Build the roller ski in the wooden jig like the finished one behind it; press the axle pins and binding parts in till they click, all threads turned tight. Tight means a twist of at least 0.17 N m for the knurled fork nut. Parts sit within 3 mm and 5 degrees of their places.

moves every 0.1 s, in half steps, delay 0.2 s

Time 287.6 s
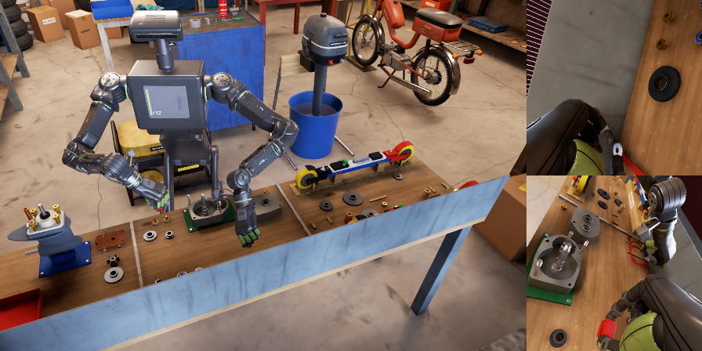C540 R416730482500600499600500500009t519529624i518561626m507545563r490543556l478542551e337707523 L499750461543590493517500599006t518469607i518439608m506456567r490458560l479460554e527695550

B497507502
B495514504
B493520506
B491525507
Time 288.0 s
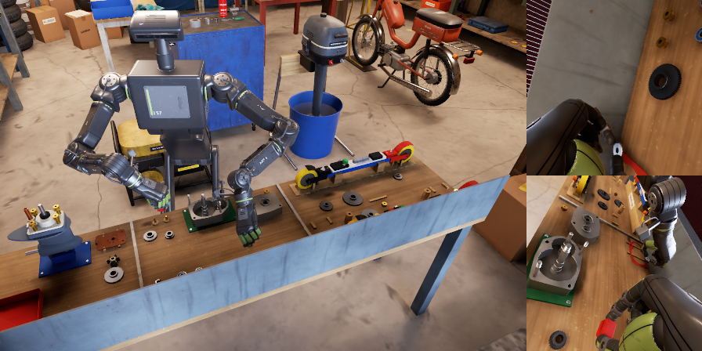C540 R418730483500600499600500501009t519529624i518561626m507545563r490543556l478542551e340707524 L501750462543590493516500599006t518469607i518439608m506456567r490458560l479460554e530695552

B489530509
B487535511
B485540512
B484544513
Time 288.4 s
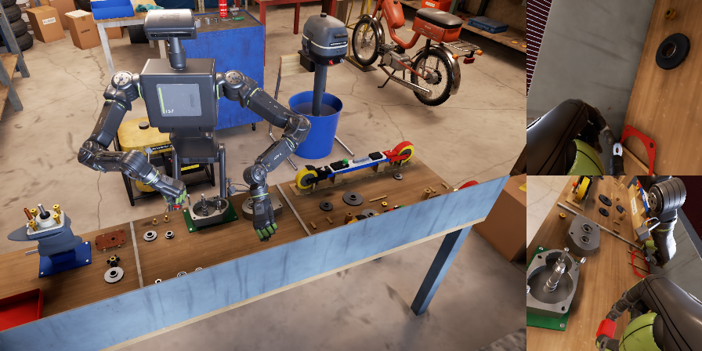C540 R435730488500600499600500504009t519529624i518561626m507545563r490543556l478542551e355707527 L518750470543590494514500599006t518469607i518439608m506456567r490458560l479460554e544695560

B483548514
B481552516
B479555516
L500496503 B478558517
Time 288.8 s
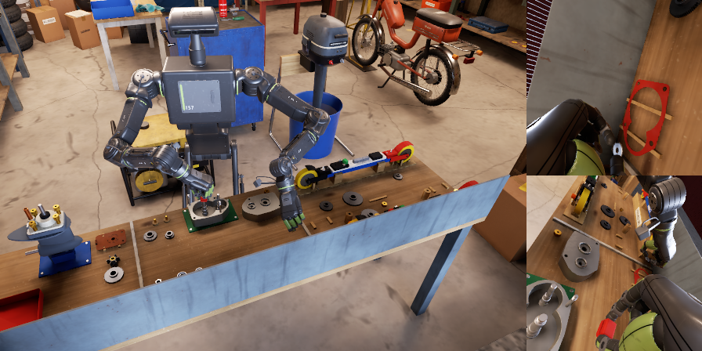C540 R460730497500600499600500508009t519529624i518561626m507545563r490543556l478542551e378707533 L544750482543590496510500600006t518469607i518439608m506456567r490458560l479460554e566695574

B478560518
B477562519
B476563519
B476564519
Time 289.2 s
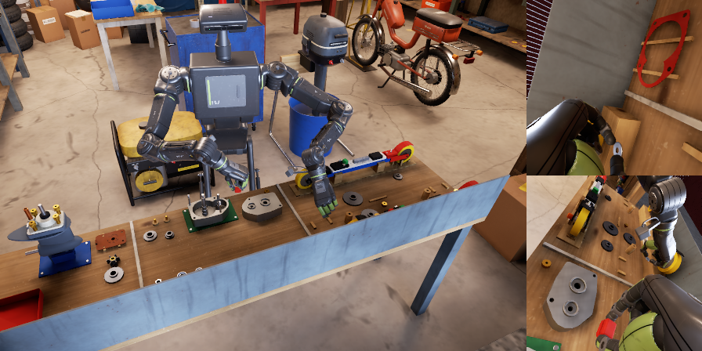C540 R491730511500600499599500513009t519529624i518561626m507545563r490543556l478542551e408707542 L576750501543590498504500600006t518469607i518439608m506456567r490458560l479460554e593695593

Rt501521493 B476565519
B476565519
B476564519
B476563519
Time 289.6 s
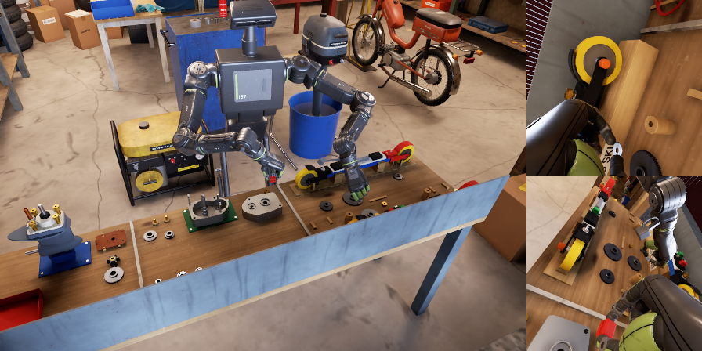C540 R524730527500600499598500519009t519529624i518561626m507545563r490543556l478542551e439707553 L610750522543590501498500600006t518469607i518439608m506456567r490458560l479460554e621695615

B477561518
B478559518
B479556517
B480553516
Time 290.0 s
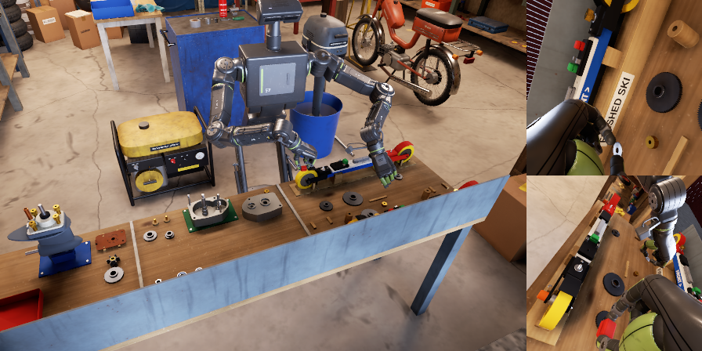C540 R555730545500600499597500524009t519529624i518561626m507545563r490543556l478542551e468707566 L640750544543590503493500600006t518469607i518439608m506456567r490458560l479460554e646695638

B481551515
B483547514
B484542512
B486538511
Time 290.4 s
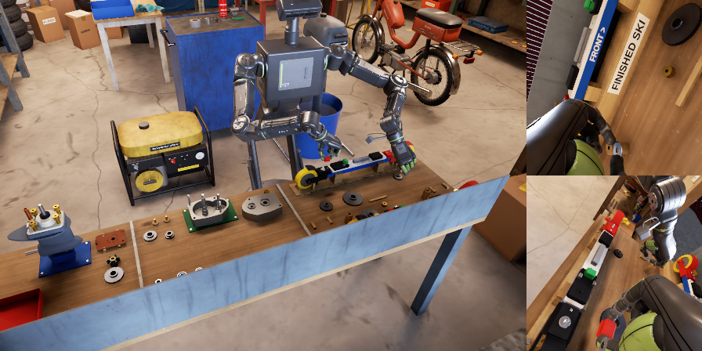C540 R579730561500600499596500529009t519529624i518561626m507545563r490543556l478542551e492707578 L665750564543590505488500599006t518469607i518439608m506456567r490458560l479460554e666695657

B488533510
B490528509
B492522507
B494517505
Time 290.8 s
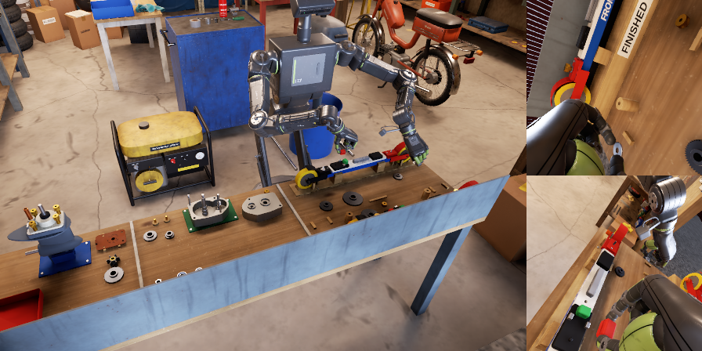C540 R595730572500600499595500532009t519529624i518561626m507545563r490543556l478542551e507707586 L680750577543590507485500599006t518469607i518439608m506456567r490458560l479460554e679695671

B496511503
B498506501
hold
hold
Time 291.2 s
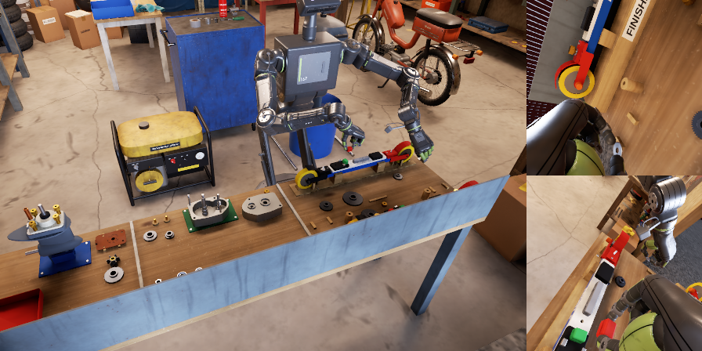C540 R601730576500600499594500533009t519529624i518561626m507545563r490543556l478542551e512707589 L686750582542590507484500599006t518469607i518439608m506456567r490458560l479460554e683695676

hold
hold
R498498503500504500500
R492504501500530500500
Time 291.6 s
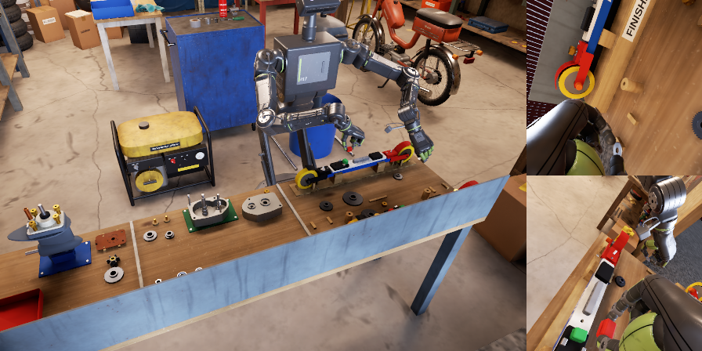C540 R600730575500600499595500533009t519529624i518561626m507545563r490543556l478542551e512707589 L686750582543590507484500599006t518469607i518439608m506456567r490458560l479460554e683695676

R483510499500558500500 L497496500
R476514499500572500500
R474516498500574500500
R476518499500574500500
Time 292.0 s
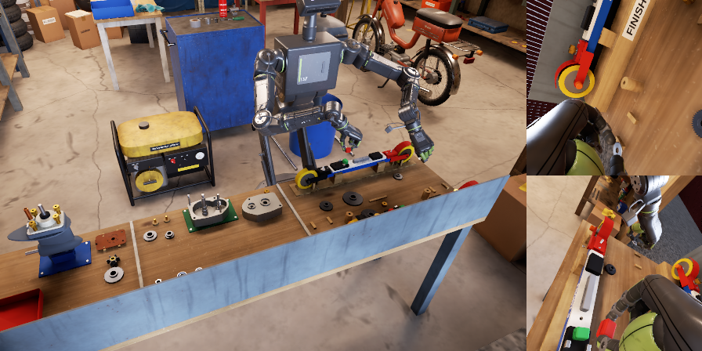C540 R598732575500600499600500498009t519529624i518561626m507545563r490543556l478542551e506711591 L686750582543590507484500599006t518469607i518439608m506456567r490458560l479460554e683695676

R474520500500574500500
R473522499500572500500
R472522496500572500500
R477520497500574500500t500521493
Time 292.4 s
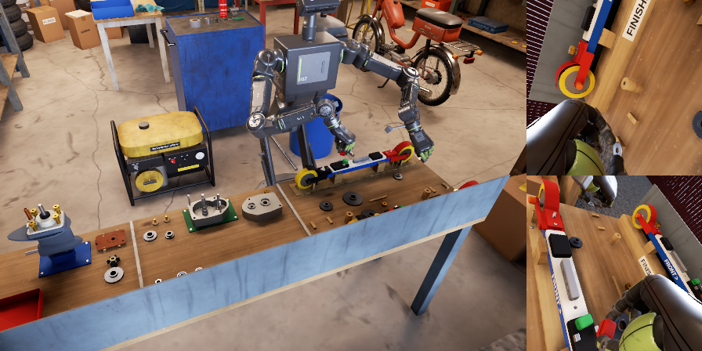C540 R592737575500600500584500446009t519529624i518561626m507545563r490543556l478542551e501717595 L686750582543590507484500599006t518469607i518439608m506456567r490458560l479460554e683695676

R480522500500572500500
R486526502500560500500
R492528501499546502500
R494518501499526502500
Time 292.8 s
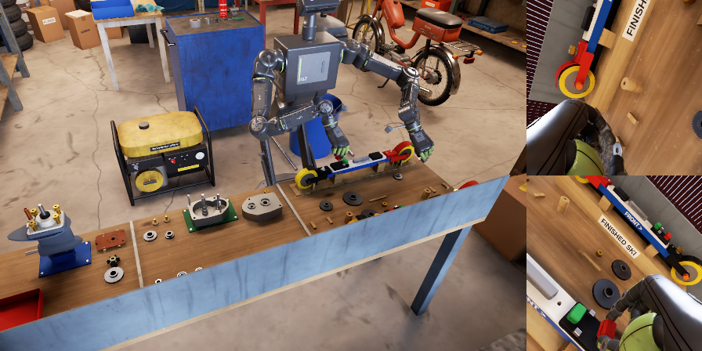C540 R588742574501600500547499412009t517529624i518561626m507545563r490543556l478542551e505723600 L686750582543590507484500599006t518469607i518439608m506456567r490458560l479460554e683695676

hold
hold
R497498500
hold
hold
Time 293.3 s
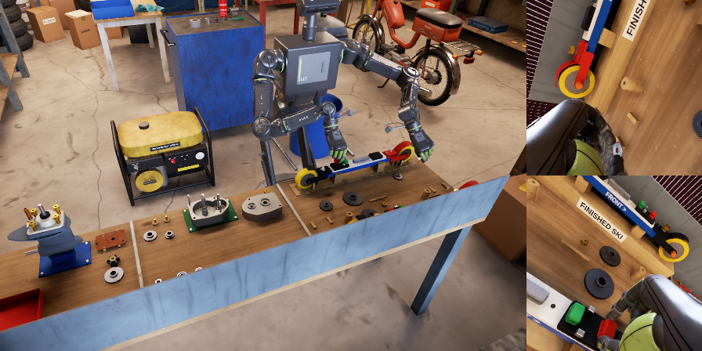C540 R588745574500600499537499407009t517529624i518561626m507545563r490543556l478542551e507725601 L686750582543590507484500599006t518469607i518439608m506456567r490458560l479460554e683695676

R499498502
Rt503521493
R499498502
hold
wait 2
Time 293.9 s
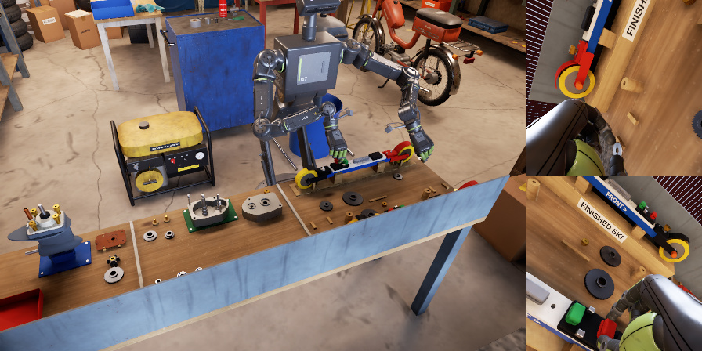C540 R588745574500600499537499407009t518529624i518561626m507545563r490543556l478542551e507725601 L686750582543590507484500599006t518469607i518439608m506456567r490458560l479460554e683695676

R498498499498502506500
R497500498496506512500
R498500499
R497502500
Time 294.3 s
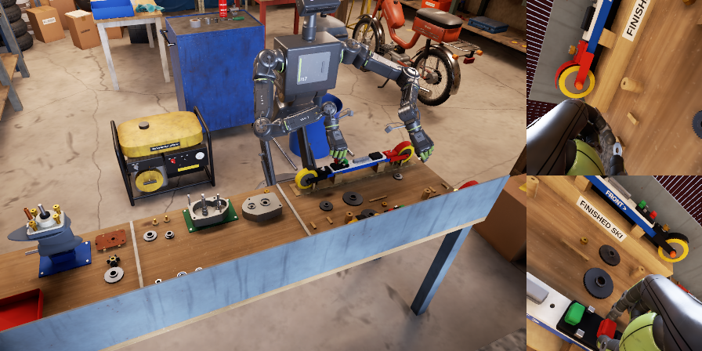C540 R588745574496600498535500406009t518529624i518561626m507545563r490543556l478542551e509724601 L686750582543590507484500599006t518469607i518439608m506456567r490458560l479460554e683695676

R497506500
R496510502
R497510500
R497510500
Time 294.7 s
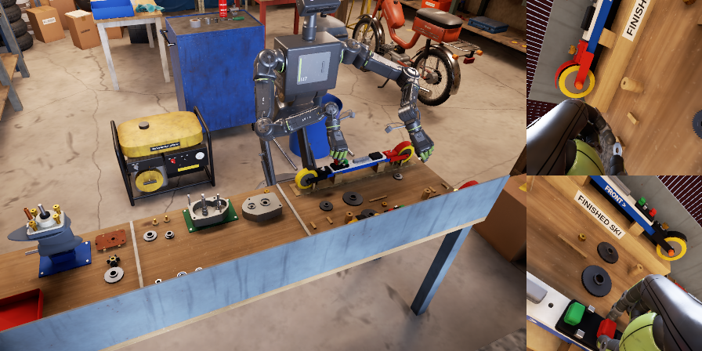C540 R588747573495600497534499406009t518529624i518561626m507545563r490543556l478542551e509725601 L686750582543590507484500599006t518469607i518439608m506456567r490458560l479460554e683695676

R499508502
R498510503
hold
R499496502
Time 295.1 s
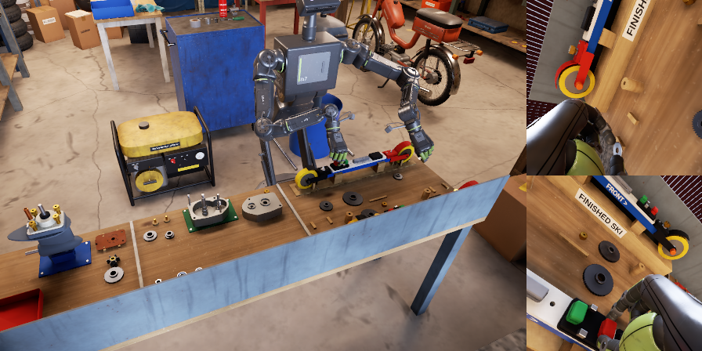C540 R588748573495600497534499406009t517529624i518561626m507545563r490543556l478542551e509725602 L686750582543590507484500599006t518469607i518439608m506456567r490458560l479460554e683695676

hold
hold
hold
hold
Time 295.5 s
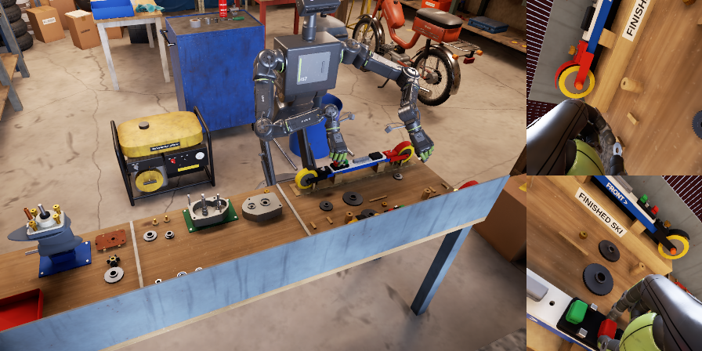C540 R588748573494600498534500406009t517529624i518561626m507545563r490543556l478542551e509725602 L686750582543590507484500599006t518469607i518439608m506456567r490458560l479460554e683695676

hold
Rt503515496i500484494
R498496503500500500500t501504499i500495499
Rt500499500i500501500
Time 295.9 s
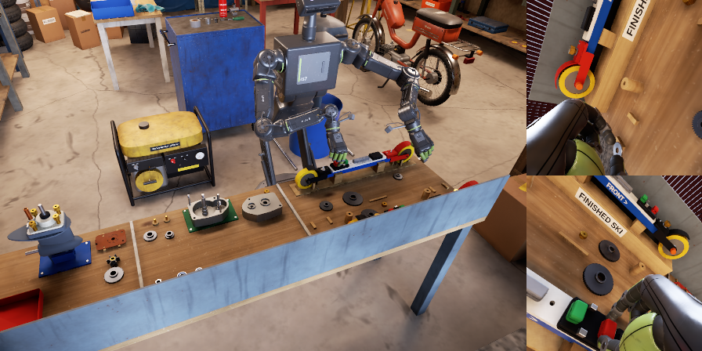C540 R588748573495600497534499406009t517529624i518561626m507545563r490543556l478542551e509725602 L686750582543590507484500599006t518469607i518439608m506456567r490458560l479460554e683695676

Rt499497500i501503500
R499498502t500495500i501506500m500500501
Rt499490500i499511499m500499505r500498504l500500503
Rt498493500i498509499m500498507r500499504l501498505
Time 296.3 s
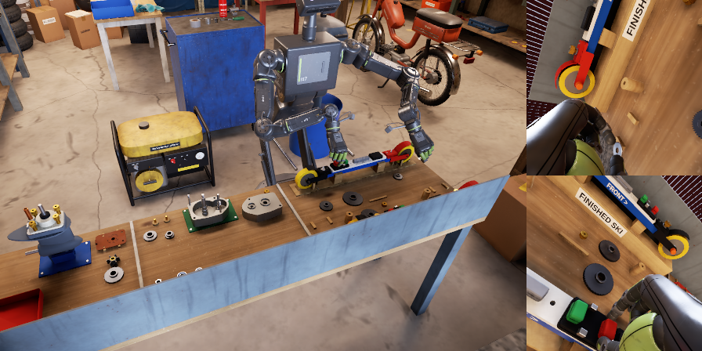C540 R588748574495600498534500406014t517526624i518565626m507545563r490543556l478542551e509725602 L686750582543590507484500599006t518469607i518439608m506456567r490458560l479460554e683695676

Rt498497500i497505499m500498508r500498507l500499503
Rm500500506l501498505
Rm500500504r500499505l500499504
Rr500500502l501498503
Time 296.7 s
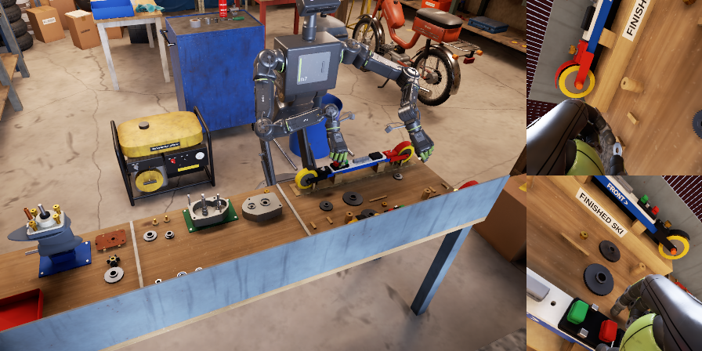C540 R588748573494600498534500406023t515520624i515573625m507543572r490541563l478540555e509725602 L686750582543590507484500599006t518469607i518439608m506456567r490458560l479460554e683695676

R497496500r500500502l500500502
R497494500l500500501
R497486500m500500501
R498478503
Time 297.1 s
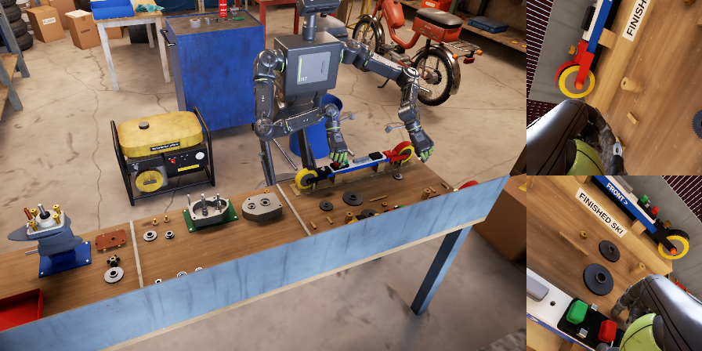C540 R588748573494600498534500406022t515521624i515573625m507543574r490540566l479539559e509725601 L686750582543590507484500599006t518469607i518439608m506456567r490458560l479460554e683695676

R498476503
R500480497
R504488485
R507494475
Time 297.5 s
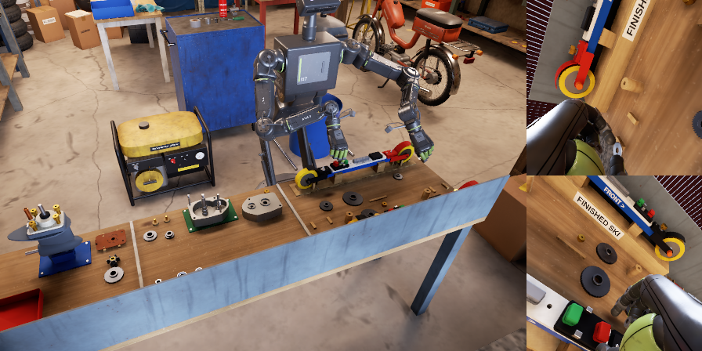C540 R588744573495600497534499406022t515521624i515573625m507543574r490540566l478539559e510724600 L686750582543590507484500599006t518469607i518439608m506456567r490458560l479460554e683695676

R508498473
R507500478
R503506490
R498508499
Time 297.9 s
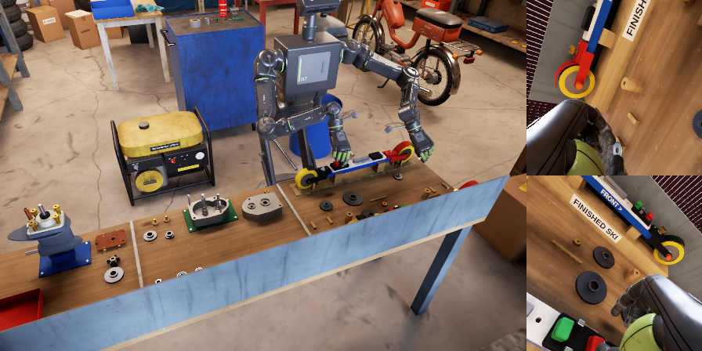C540 R590743568494600498534500406022t515521624i515573625m507543574r490540566l479539559e512722599 L686750582543590507484500599006t518469607i518439608m506456567r490458560l479460554e683695676

hold
hold
hold
R497496500
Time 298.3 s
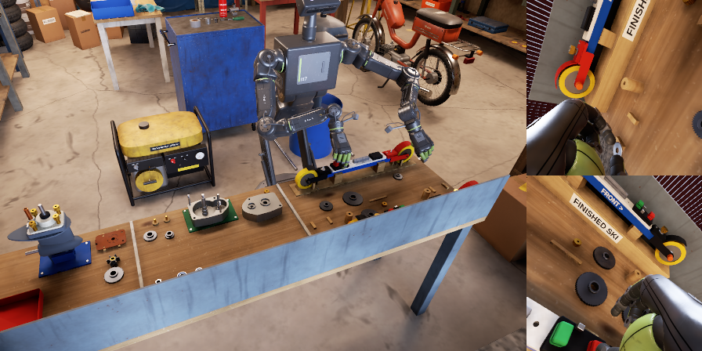C540 R590745567494600498534500406022t515521624i515573625m507543574r490540566l479539559e512723599 L686750582543590507484500599006t518469607i518439608m506456567r490458560l479460554e683695676

R496494502
R491492515501490496500
R485494529503480492500
R484500533503480492500
R488504526502484494500
